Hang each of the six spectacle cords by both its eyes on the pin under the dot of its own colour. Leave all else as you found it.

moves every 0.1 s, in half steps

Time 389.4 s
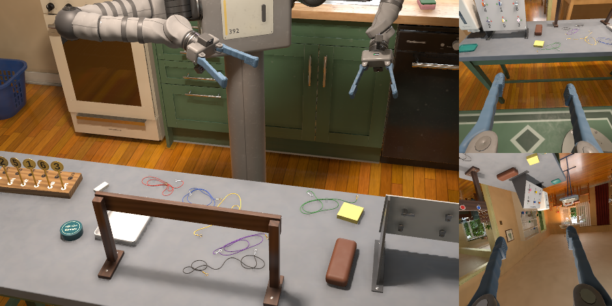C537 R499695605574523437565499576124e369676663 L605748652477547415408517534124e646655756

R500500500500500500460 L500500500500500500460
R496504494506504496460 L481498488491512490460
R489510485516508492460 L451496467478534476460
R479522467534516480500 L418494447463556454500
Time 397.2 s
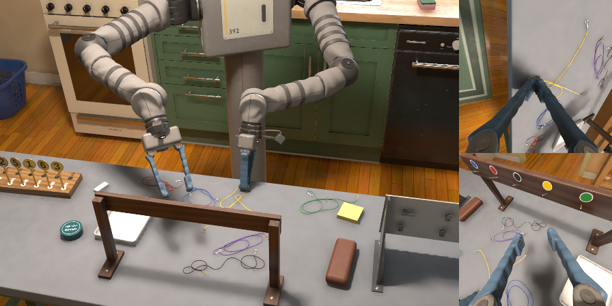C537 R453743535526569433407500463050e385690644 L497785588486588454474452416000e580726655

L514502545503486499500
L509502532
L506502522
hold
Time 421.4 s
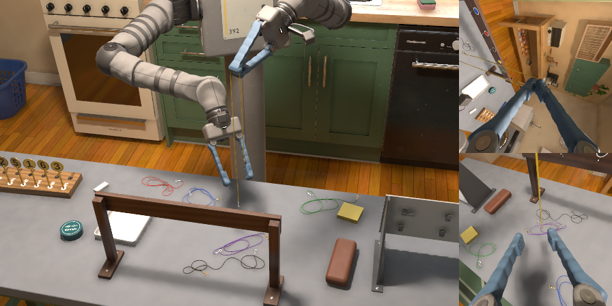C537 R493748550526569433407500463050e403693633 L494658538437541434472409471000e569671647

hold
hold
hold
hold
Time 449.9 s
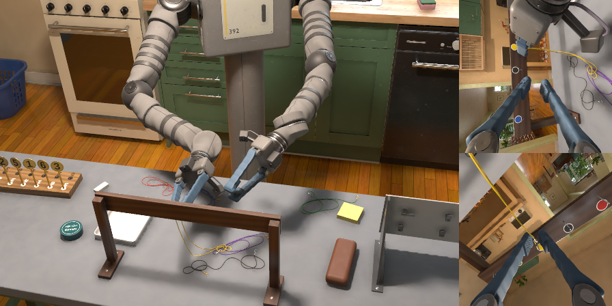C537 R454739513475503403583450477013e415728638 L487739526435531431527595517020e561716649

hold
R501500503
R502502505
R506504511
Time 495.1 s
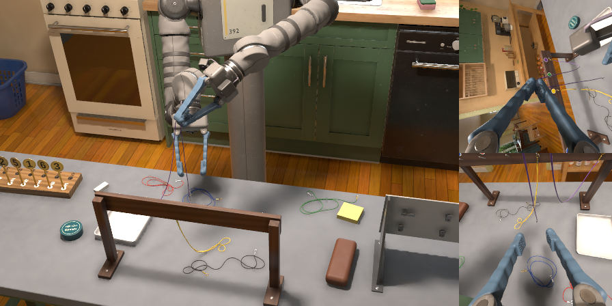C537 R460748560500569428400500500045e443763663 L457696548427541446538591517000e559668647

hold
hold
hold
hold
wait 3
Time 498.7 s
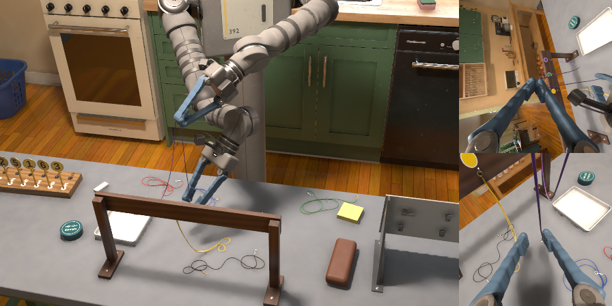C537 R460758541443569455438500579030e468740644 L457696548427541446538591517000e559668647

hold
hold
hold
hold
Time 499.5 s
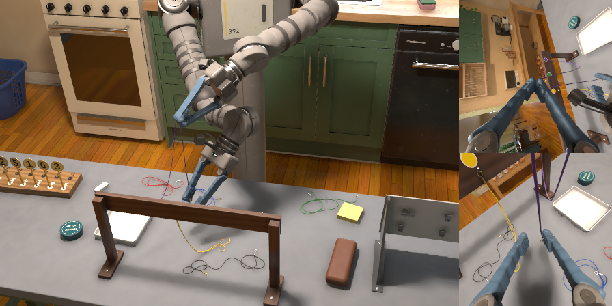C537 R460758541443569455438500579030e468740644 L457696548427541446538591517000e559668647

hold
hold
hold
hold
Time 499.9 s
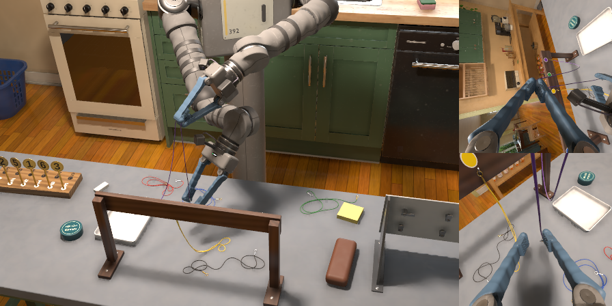C537 R460758541443569455438500579030e468740644 L457696548427541446538591517000e559668647

hold
hold
hold
hold
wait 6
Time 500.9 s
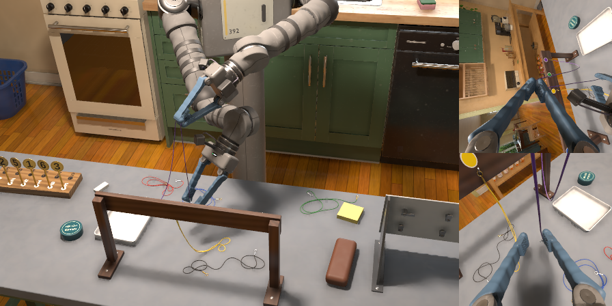C537 R460758541443569455438500579030e468740644 L457696548427541446538591517000e559668647

hold
hold
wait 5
R497498501500500500486
R494498504
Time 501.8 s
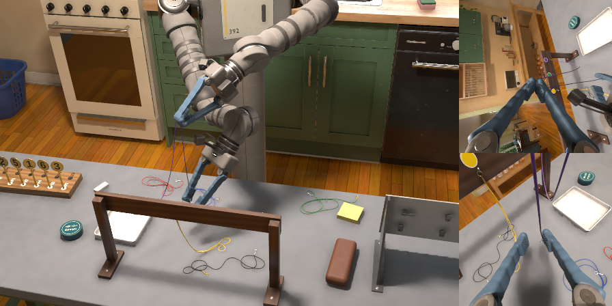C537 R460758541443569455438500578030e468740644 L457696548427541446538591517000e559668647

R489496506
R486496507
R488494508
R491496507
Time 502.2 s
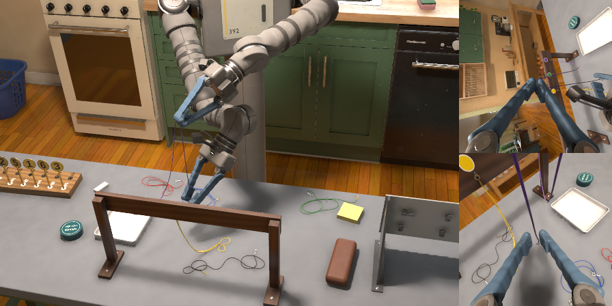C537 R458757542444569455438500578016e468741645 L457696548427541446538591517000e559668647

R494498504
hold
hold
R500500500500500500484
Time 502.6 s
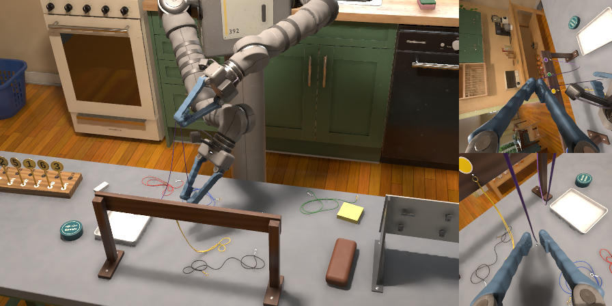C537 R457757542444569455438500578016e467741645 L457696548427541446538591517000e559668647

hold
R500500500
hold
hold
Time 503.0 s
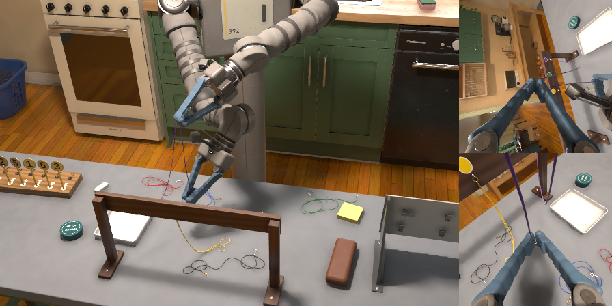C537 R457757542444569455438500578001e467741645 L457696548427541446538591517000e559668647

hold
hold
hold
hold
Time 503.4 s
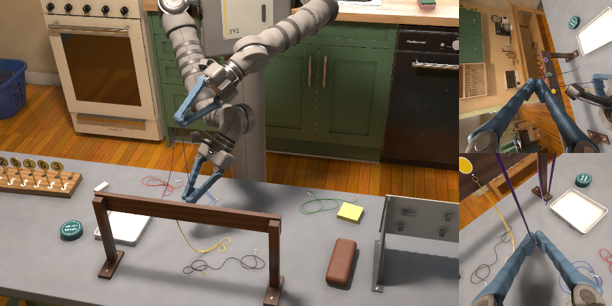C537 R457757542444569455438500578000e467741645 L457696548427541446538591517000e559668647

hold
hold
L500500500500500500520
hold
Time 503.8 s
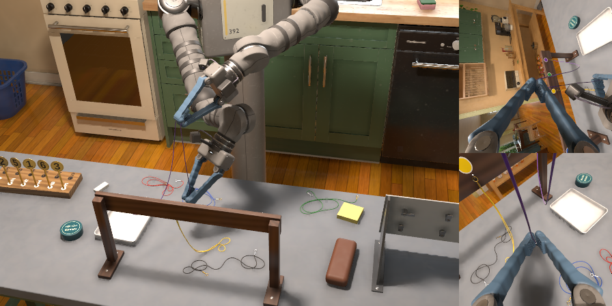C537 R457757542444569455438500578000e467741645 L457696548427541446538591517000e559668647

hold
hold
hold
hold
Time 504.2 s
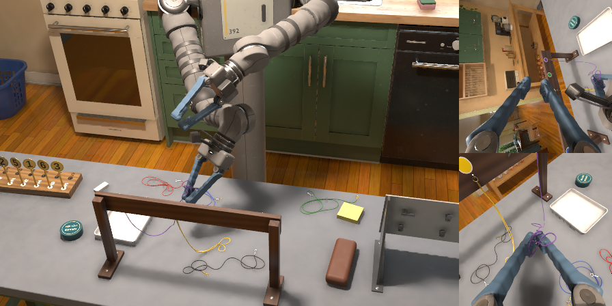C537 R457757542444569455438500578000e467741645 L457696548427541446538591517020e559668647

hold
hold
hold
L509498504503500499500
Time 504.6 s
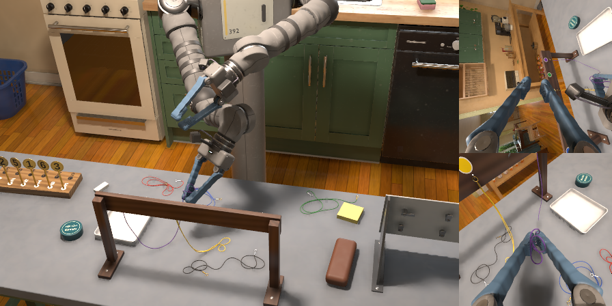C537 R457757542444569455438500578000e467741645 L457696548427541446538591517020e559668647

L522494509504500495500
L548486520510500487500
R497498501502498501500 L571480531515500478500
R491496505505490509500 L597474542522500472500
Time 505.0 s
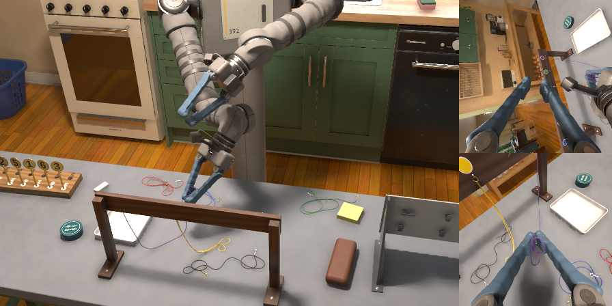C537 R457757542444569455438500578000e467741645 L463694550429547447543588521020e564663648

R481492509512478518500 L611472550524500467500e561434525
R465486518523460533500 L617470552527500466500e557448524
R449478524534444549500 L613470551525500465500e547456522
R436476530542432561500 L595476543523500470500
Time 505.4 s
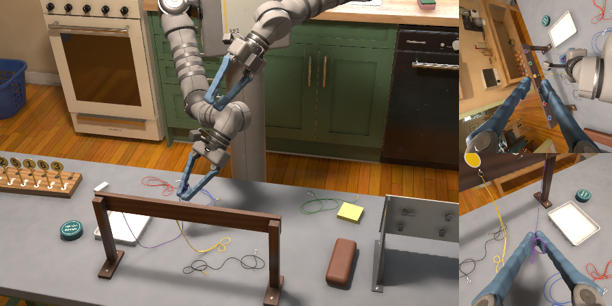C537 R452755545442565451426482564000e461746647 L481690558439565455557575532020e574653652

R430472534547426569500 L571482531515502478500
R428470533549424574500e372534521 L542490519510502487500
R430470529552424578500e361520518
R433468522552428580500e359502511 L506498502503500497500
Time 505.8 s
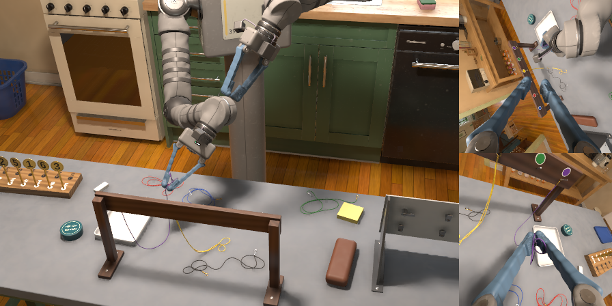C537 R441750550440555442424439521000e442753651 L490687562446573460564568536020e577650654

R438468514553430582500e359484507
R441466506551434586500e361466501
R444466501552436588500
R444464499552440590500
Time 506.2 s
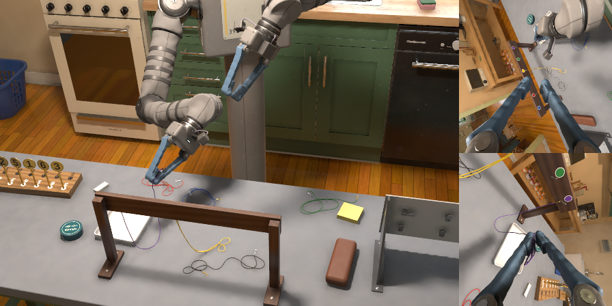C537 R432745552440546435455413480001e419749652 L490687562446574460564567537020e576650654

R445464497552442590500 L500500500
R447466491551446592500
R451470482549448596500
R459476462547452597500
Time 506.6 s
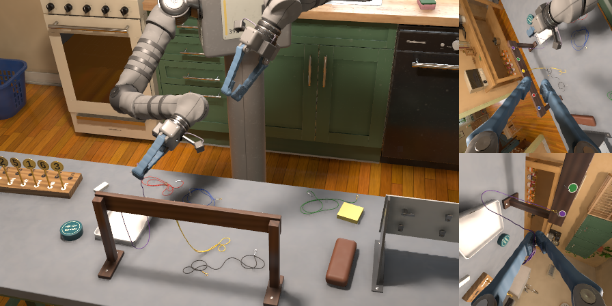C537 R424739551441534427514415449001e400737652 L490687562446574460565567537020e576650654

R466482441546454599500
R474488422542462593500
R480494412538468582500
R485496416527476561500e502444468
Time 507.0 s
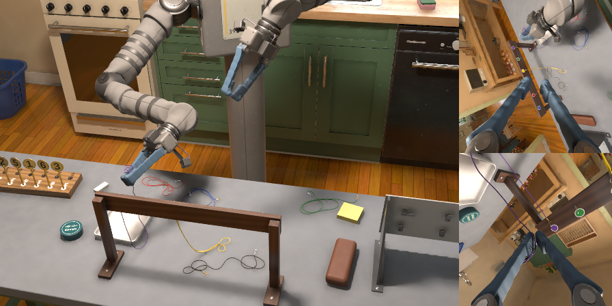C537 R418736539444521420568457441001e393725648 L490687562446574460565567537020e576650654

R488496428517484542500
R491496449
R495498465
hold
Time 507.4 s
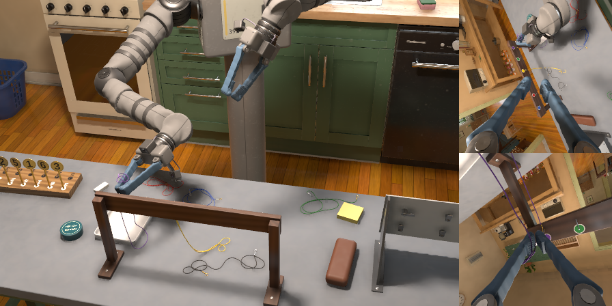C537 R416736529446517417579475444001e395719644 L490687562446574460565567537020e576650654

R499500491500498500500
hold
hold
hold
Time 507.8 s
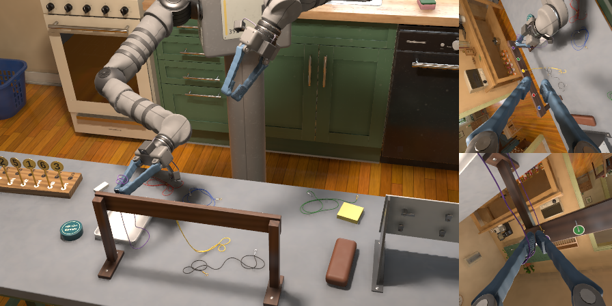C537 R416736528447517417579475444001e395719644 L490687562446574460565567537020e576650654

hold
R503500499
R505500498
R510498496
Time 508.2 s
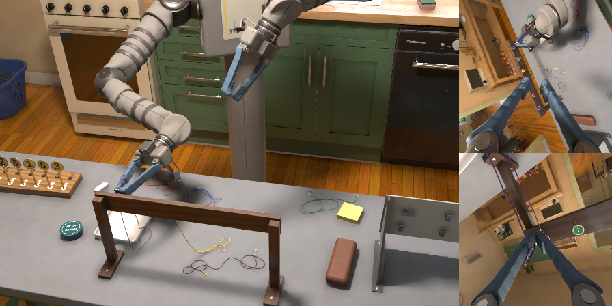C537 R416736528447517417579475444001e395719644 L490687562446574460565567537020e576650654

R513496495
R514496493
R512498492
R507502492
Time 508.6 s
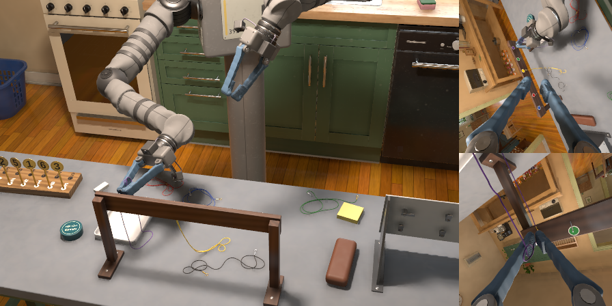C537 R418735527447517417579475444001e397719643 L490687562446574460565567537020e576650654

R503504493
R499506491
R497506490
R497508490
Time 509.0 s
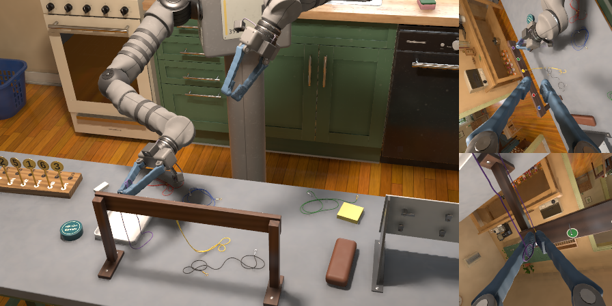C537 R419736526447517417579475444001e398719642 L490687562446574460565567537020e576650654

R497508490
R498510488
R496510488
R496508488
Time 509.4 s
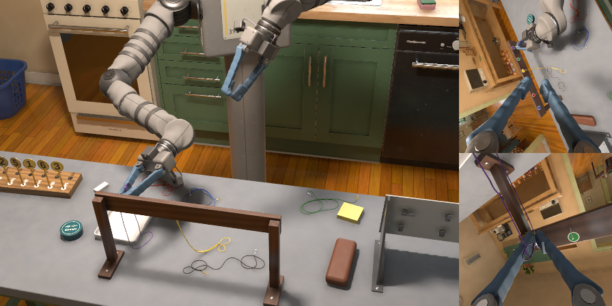C537 R418738524447517417579475444001e399719642 L490687562446574460565567537020e576650654

R497506490
R499504493
hold
hold
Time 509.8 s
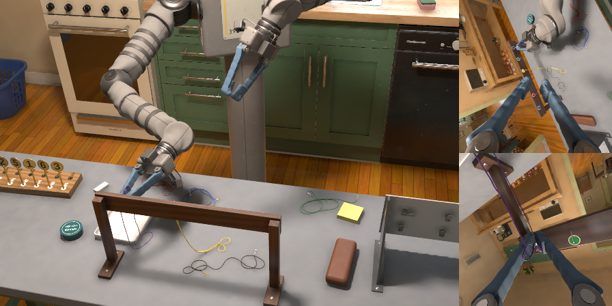C537 R418738522447517417579475444001e400719641 L490687562446574460565567537020e576650654

hold
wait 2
R500500500500500500510
R500500500500500500507
hold
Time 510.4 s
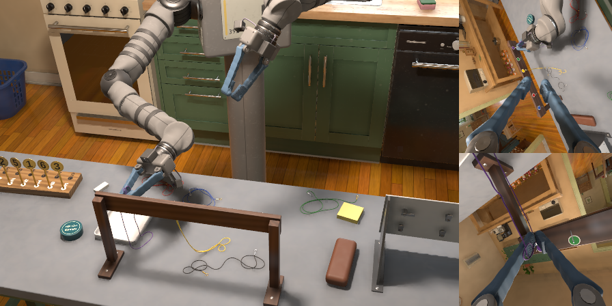C537 R418738522447517417579475444001e400719641 L490687562446574460565567537020e576650654

hold
hold
hold
R501502503
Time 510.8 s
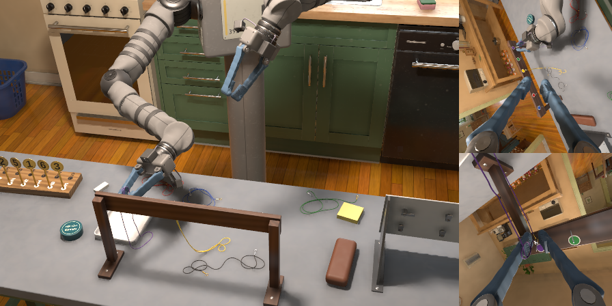C537 R418738522447517417579475444013e400719641 L490687562446574460565567537020e576650654

R504504506
R505506513
R511506522
R510502532
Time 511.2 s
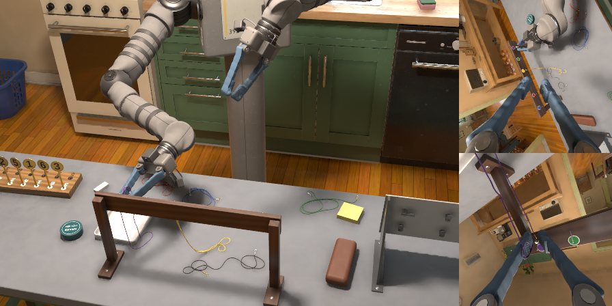C537 R419739524447517417579475444013e399720642 L490687562446574460565567537020e576650654

R509492547
R504480558
R498470568
R493464564e456492527
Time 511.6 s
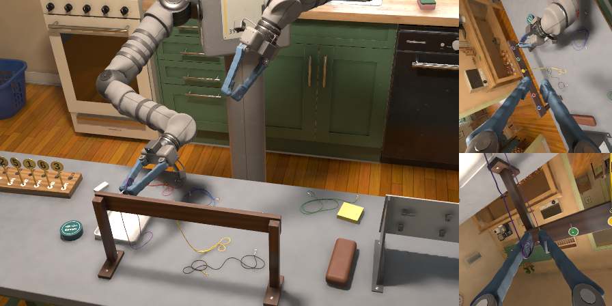C537 R420737533447518417579475444013e394721645 L490687562446574460565567537020e576650654

R491468555
R494476536
R496486520
hold
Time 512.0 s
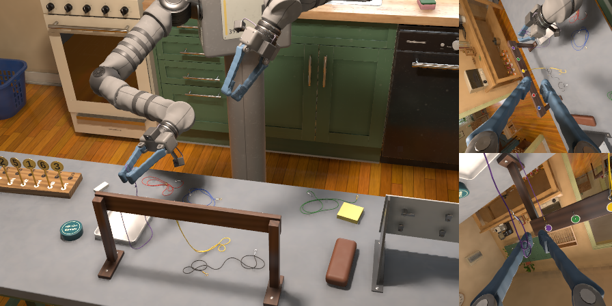C537 R419733540447518417579475445013e390720649 L490687562446574460564567537020e576650654

hold
hold
hold
hold
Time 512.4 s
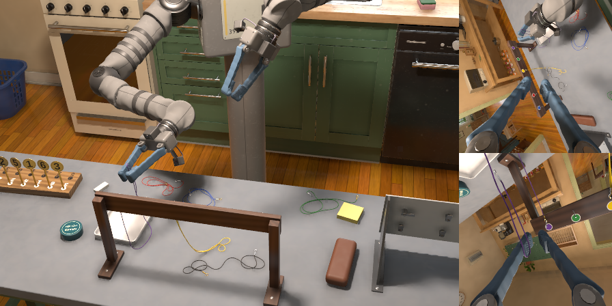C537 R419732540447517417579475444013e389720649 L490687562446574460565567537020e576650654

hold
hold
hold
hold
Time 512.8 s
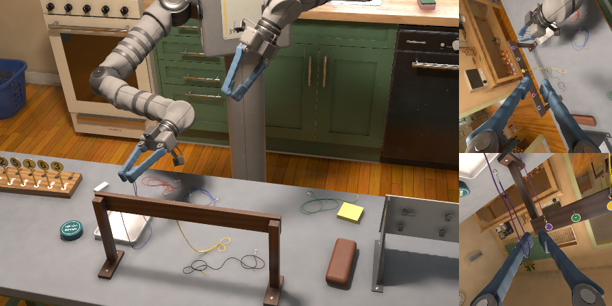C537 R419732540447517417579475444013e389720649 L490687562446574460565567537020e576650654

hold
hold
hold
hold
